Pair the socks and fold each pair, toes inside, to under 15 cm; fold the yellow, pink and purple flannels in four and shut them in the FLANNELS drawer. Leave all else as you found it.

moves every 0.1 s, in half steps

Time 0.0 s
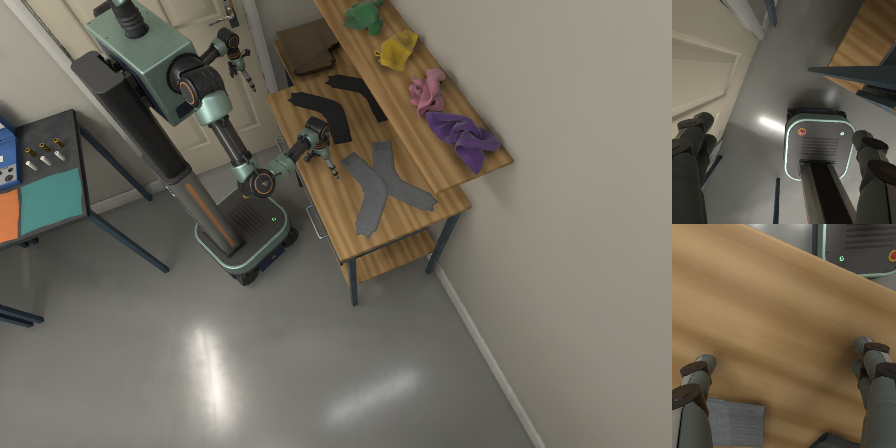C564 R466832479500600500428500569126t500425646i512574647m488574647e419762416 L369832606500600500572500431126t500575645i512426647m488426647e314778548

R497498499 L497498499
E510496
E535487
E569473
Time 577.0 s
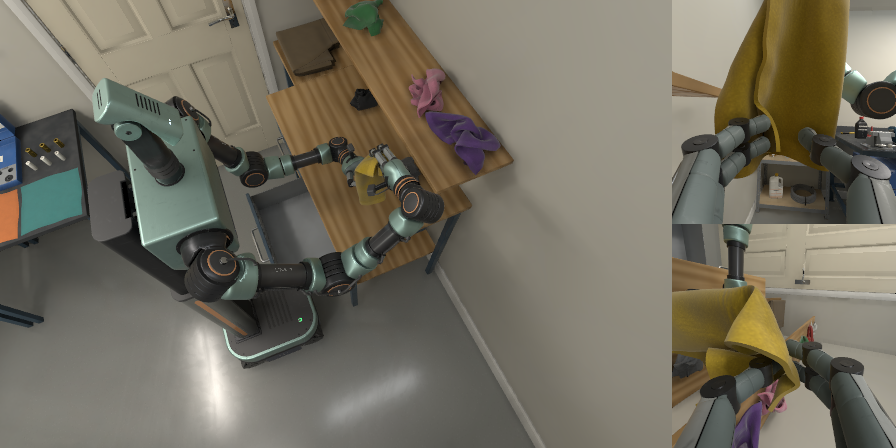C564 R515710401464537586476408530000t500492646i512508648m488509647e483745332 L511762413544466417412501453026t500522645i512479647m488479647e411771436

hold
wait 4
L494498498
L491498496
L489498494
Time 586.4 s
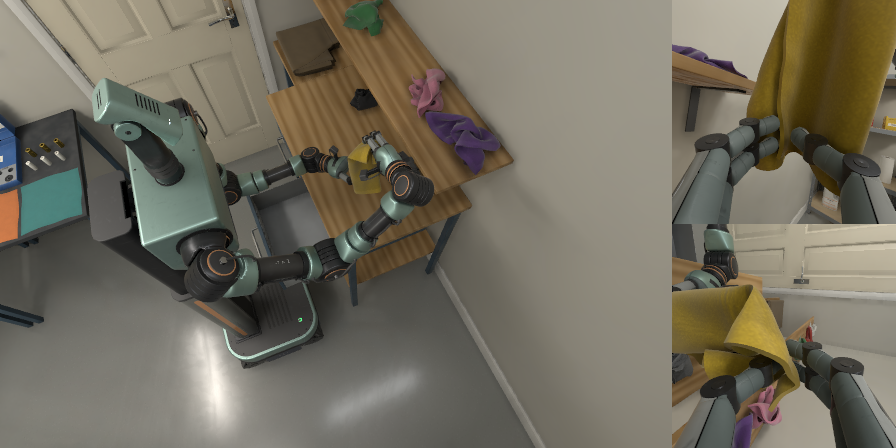C564 R511710412464537586476408530000t500492646i512508648m488509647e480745342 L510763422582470451446489417009t500515645i512488647m488488647e387778423

L499498502t500496500i500505500m500505500
L500500500t500496501i500506500m500505500
L502498501t500496501i500506500m500505500
L500498500t500495500i500506500m500505500
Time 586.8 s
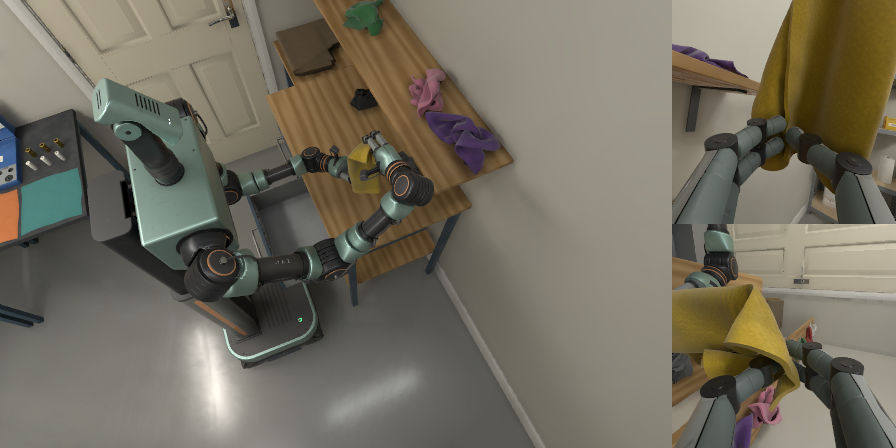C564 R511710412464537586476408530000t500492646i512508648m488509647e480745342 L510763422581469451446489417000t500510646i512495647m488494647e388778423

Lt500494500i500505500m500506500
Lt500494499
Lt500493499m500505499
Lt500491496i500508497m500509496
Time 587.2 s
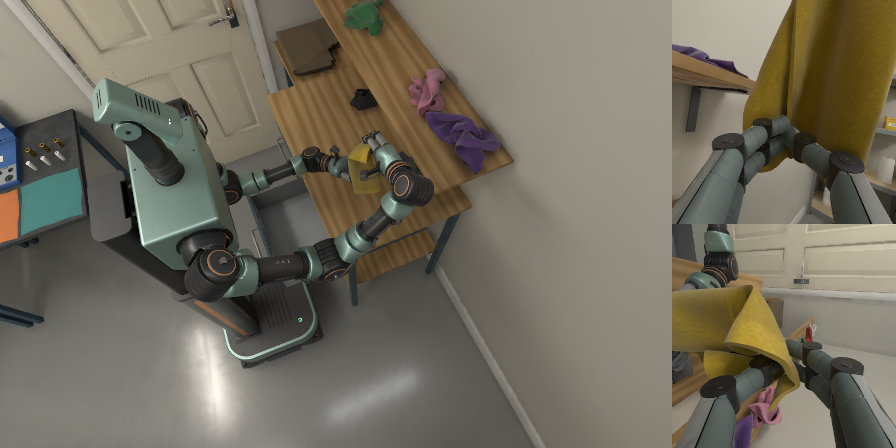C564 R511710412464537586476408530000t500492646i512508648m488509647e480745342 L510763422581470451446489417000t500506647i512497648m488496648e388778423

Lt500483491i500514493m500515492
Lt500477486i500520489m500519489
hold
hold
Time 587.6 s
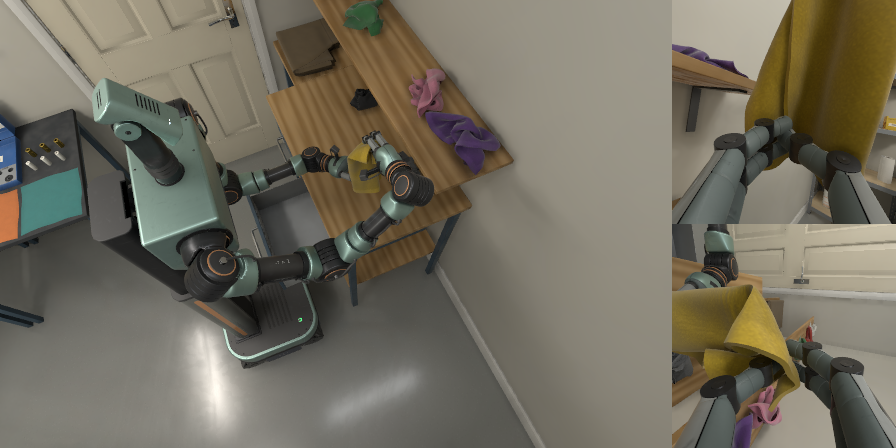C564 R511710412464537586476408530000t500492646i512508648m488509647e480745342 L510763422582470451446489417000t500502645i512500647m488500646e388778423

Lm500517491
hold
hold
hold
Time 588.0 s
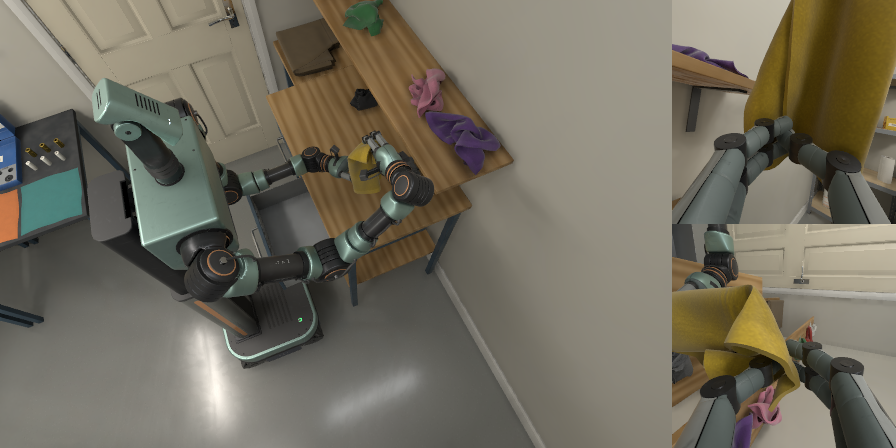C564 R511710412464537586476408530000t500492646i512508648m488509647e480745342 L510763422582470451446489417000t500502645i512500647m488500646e388778423

hold
hold
hold
hold
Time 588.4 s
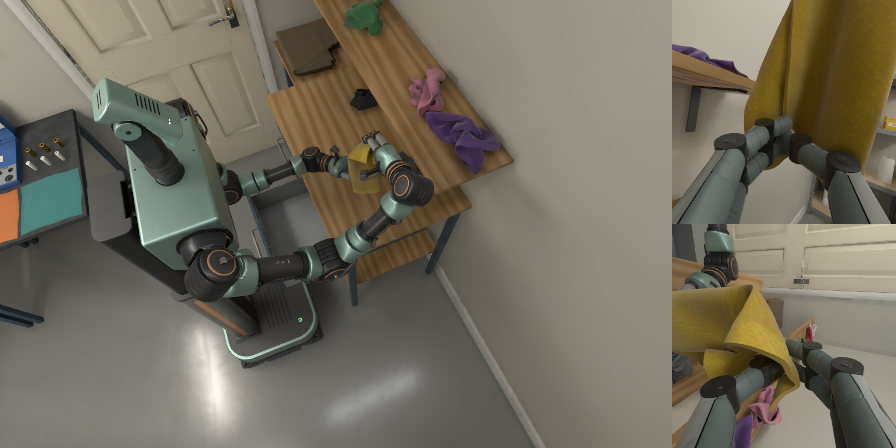C564 R511710412464537586476408530000t500492646i512508648m488509647e480745342 L510763422582470451446489417000t500502645i512500647m488500646e388778423

hold
hold
hold
R502502494502496490500 L488500515i500517490
R505508491505494481500 L477502532t500486491i500511493m500511493
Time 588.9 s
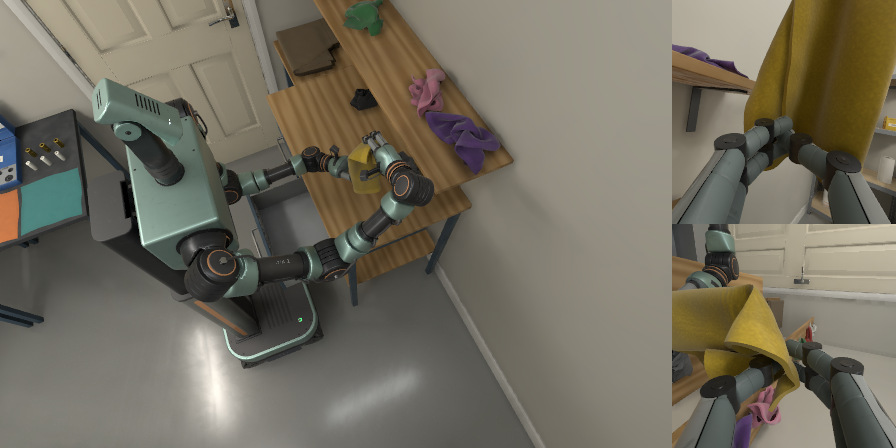C564 R511710411464538585473408529000t500492646i512508648m488509647e480745342 L509763423581470451446489417000t500502645i512500647m488500646e387778424

R506510489507492477500 L474504540t500504498i500494498m500493499
R505510491507492477500 L474504540t500516500i500480500m500479501
R506508489507492477500 L475504538t500521501i500475501m500475501
R508510490507492477500 L473504537t500521502i500480501
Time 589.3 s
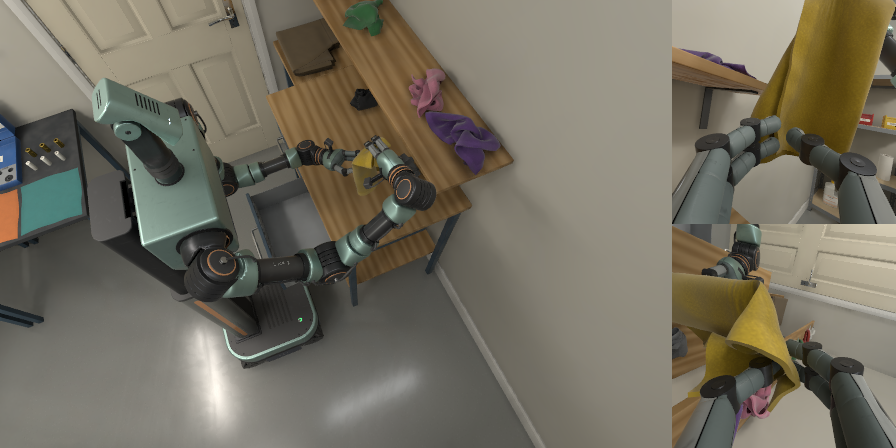C564 R513713409466539585457413523000t500492646i512508648m488509647e480746340 L504765432581470451445489417013t500515644i512484646m488484647e382779433

R509510488507492477500 L473504537
R506510489507492475500 L474504535
R504510489506490472500 L482510525506506500500
R504512491505490470500 L490516515515512501500
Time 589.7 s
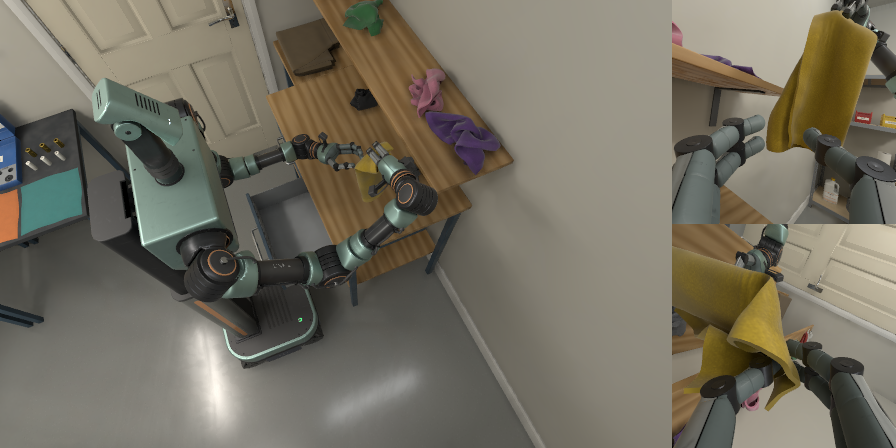C564 R515715407468541585440421516000t500492646i512508648m488509647e480747337 L500766439581471449444490418036t500527645i512474647m488474647e378778440

R505512491506490468500 L496518511520514503500
R504514491506490468500 L496520509519514505500
R504514489506488468500 L495520509519514505500
R502514488506488468500 L493520508520514503500
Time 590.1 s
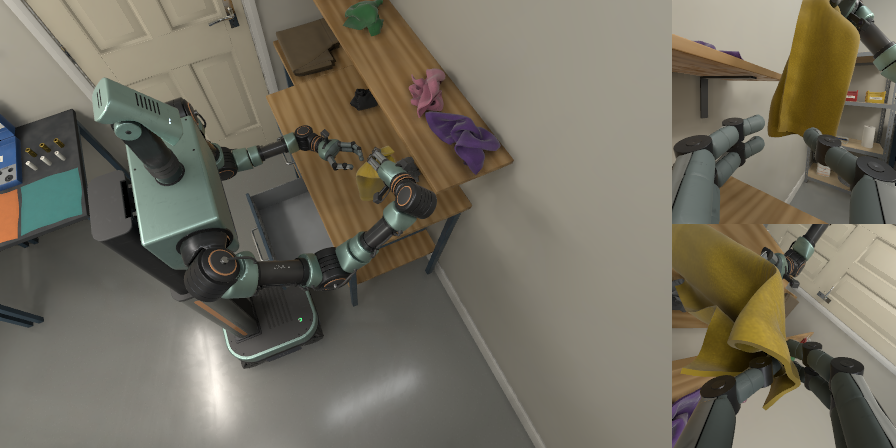C564 R517719406471545585423436508000t500492646i512508648m488509647e480748336 L499771441576481437436499423037t500527645i512474647m488474647e381777448

R502514490506488468500 L493518508520514503500
R502514490506490468500 L495518509520514503500
R504514491506490468500 L495518509520514503500
R504514491506490468500 L495520509522516504500
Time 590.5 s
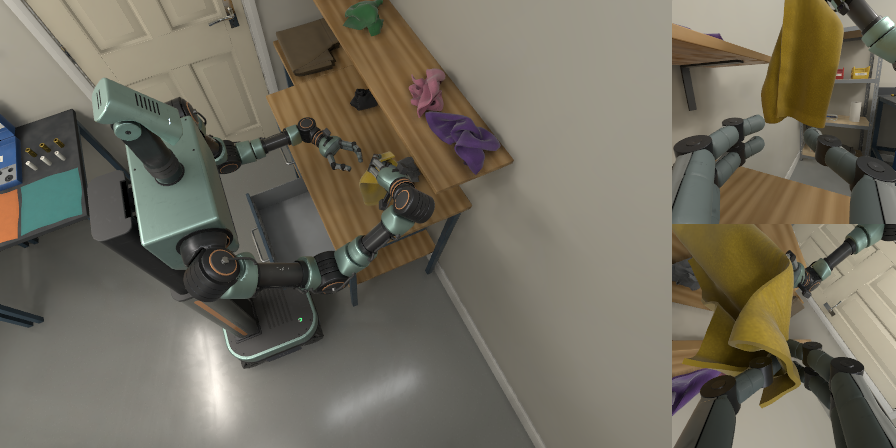C564 R518722404475548584410456499000t500492646i512508648m488508647e479750334 L498776443569492428429509431037t500527645i512474647m488473647e384775454

R504512491505488470500 L495520507521516506500
R504512489505488470500 L495518507519514505500
R504514489506490468500 L493520508520514503500
R502514488506490468500 L493518508520514503500
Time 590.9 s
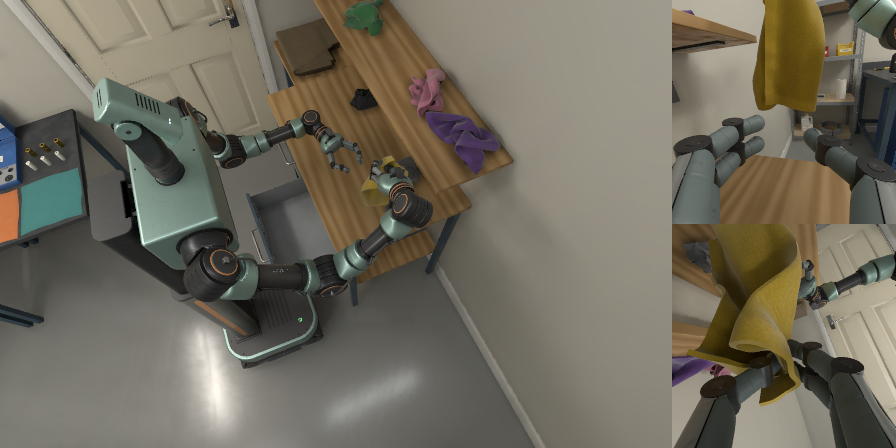C564 R519725402480550584403477490000t500492646i512508648m488508647e478752332 L497781445561506421421516440037t500527645i512474647m488473647e389773458

R502514490506488468500 L495518507520514503500
R504512491507490471500 L495516507518512504500
R502510494505494481500 L496510505512508502500
R500502496
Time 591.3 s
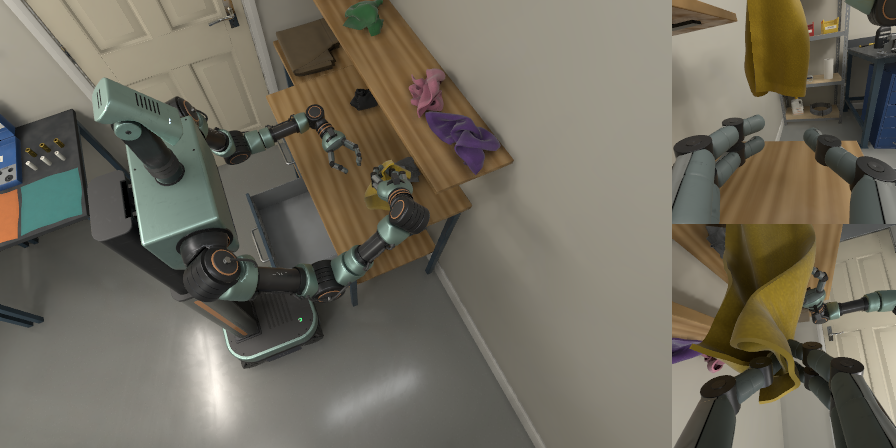C564 R520729401484550585401497483000t500492646i512508648m488508647e476754330 L496785446554517417416520450037t500527645i512474647m488473647e393771460

hold
hold
hold
hold
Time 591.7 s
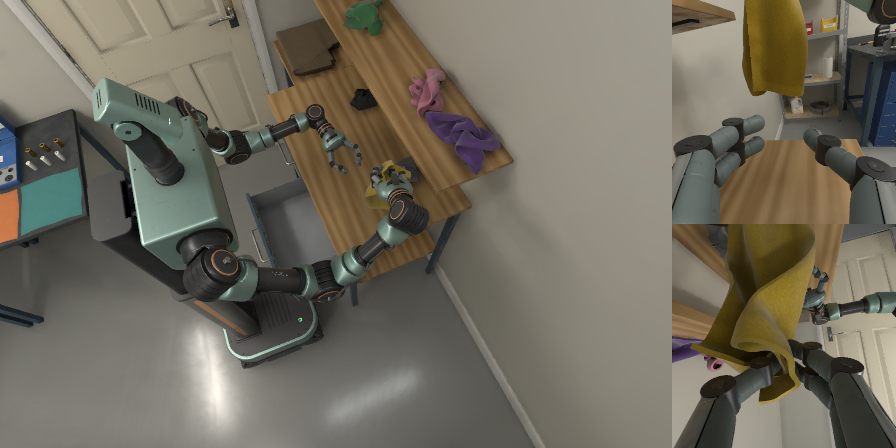C564 R520729400484550585401497483000t500492646i512508648m488508647e476754330 L496785446554517417416521450037t500527645i512474647m488473647e393771460

hold
hold
hold
hold
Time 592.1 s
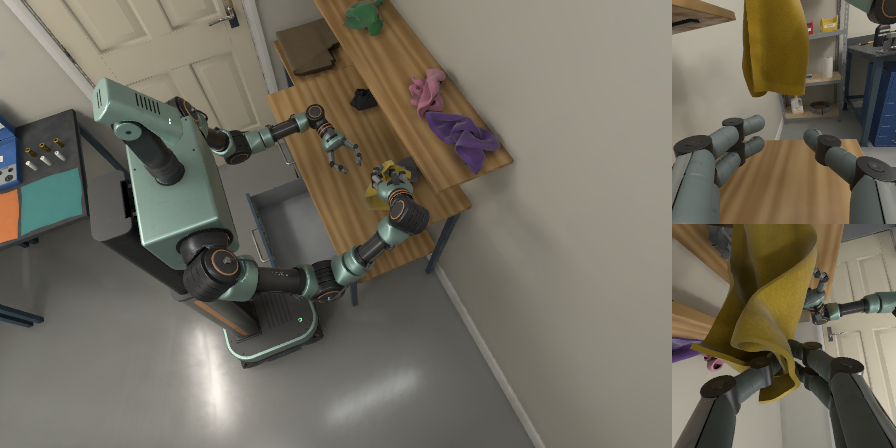C564 R520729400484550585401497483000t500492646i512508648m488508647e476754330 L496785446554517417416520450037t500527645i512474647m488473647e393771460

hold
hold
hold
hold
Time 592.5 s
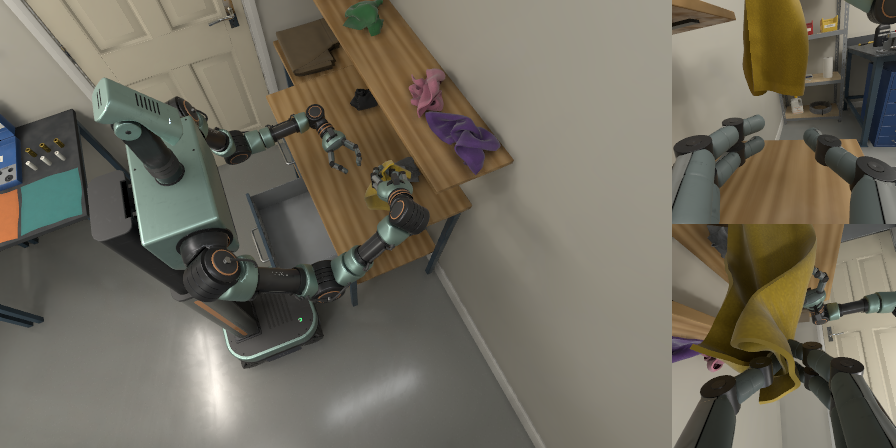C564 R520729400484550585401497483000t500492646i512508648m488508647e476754330 L496785446554517417416520450037t500527645i512474647m488473647e393771460

hold
hold
hold
hold
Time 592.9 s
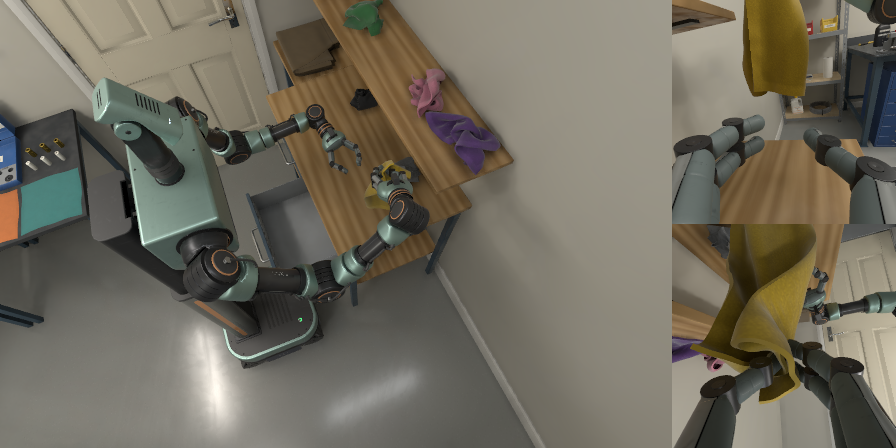C564 R520728400484550585401497483000t500492646i512508648m488508647e476754330 L496785446554517417416520450037t500527645i512474647m488473647e393771460

hold
hold
hold
hold
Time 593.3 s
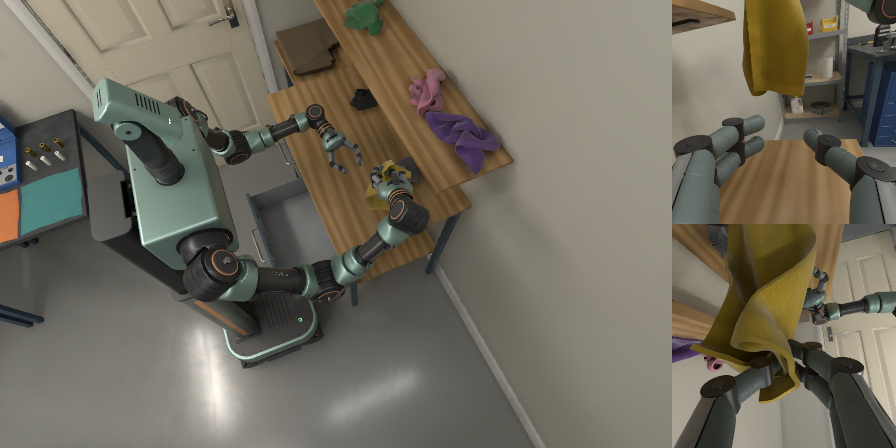C564 R520729400484550585401497483000t500492646i512508648m488508647e476754330 L496785446554517417416520450037t500527645i512474647m488473647e393771460

hold
hold
hold
hold
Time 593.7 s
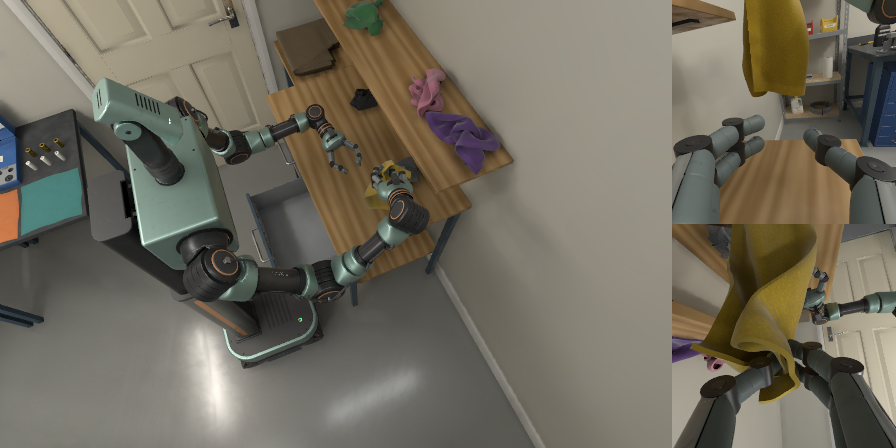C564 R520729400484550585401497483000t500492646i512508648m488508647e476754330 L496785446554517417416520450037t500527645i512474647m488473647e393771460

hold
hold
hold
hold
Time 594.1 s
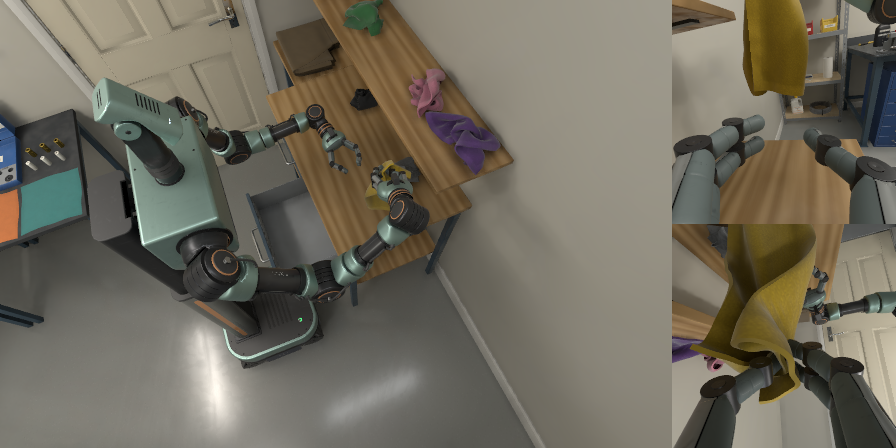C564 R520729400484550585401497483000t500492646i512508648m488508647e476754330 L496785446554517417416520450037t500527645i512474647m488473647e393771460

R496494499498506512500
R496490499495512524500 L497494497
R496488500495514530500 L495492496503500499500
R496488499494514532500
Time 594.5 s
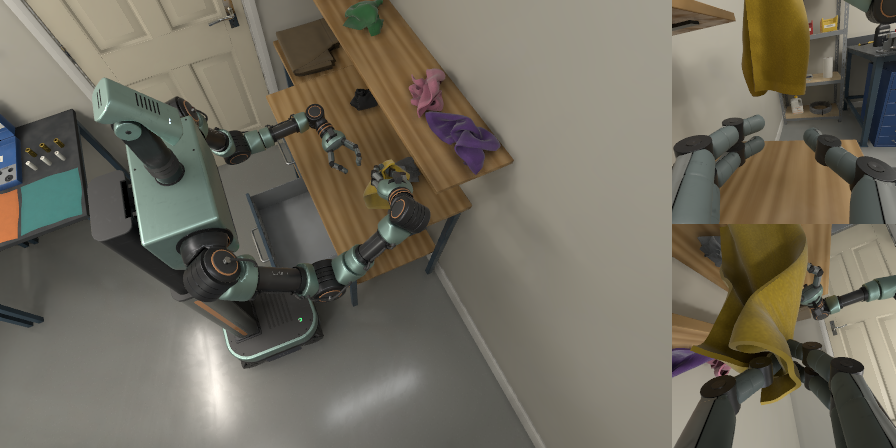C564 R520727401483550585402482490000t500492646i512507648m488509647e477753330 L496784446554517417416521450037t500527645i512474647m488473647e392771460

R496488499494514532500 L496494499501498498500
R496488499495514530500 L496494499
R496488499495514530500i500481490 L496494499
R496488499494514532500 L494494498
